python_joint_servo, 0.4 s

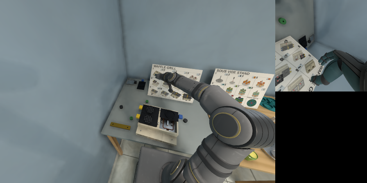R joints 35 20 51 101 19 5 -110, 619 115 261, 81 -26 -53, 27 96 -6, 44, tips 13 11 104, 20 67 105, 6 67 105. Torso joints 569. Base. Camera 19 176 683, 69 15 -71, 21 -98 0
arm.servo_j([0.611, 0.343, 0.897, 1.770, 0.340, 0.090, -1.915])
arm.gripper.move(0.044)
arm.move_thumb(0.013, 0.011, 0.104)
arm.move_index(0.020, 0.067, 0.105)
arm.move_middle(0.006, 0.067, 0.105)
torso.move(0.569)
base.move(0.000, 0.000, 0.000)

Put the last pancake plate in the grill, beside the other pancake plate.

arm.servo_j([0.617, 0.355, 0.905, 1.782, 0.358, 0.071, -1.943])
arm.move_index(0.020, 0.068, 0.105)
arm.move_middle(0.005, 0.067, 0.105)
torso.move(0.526)
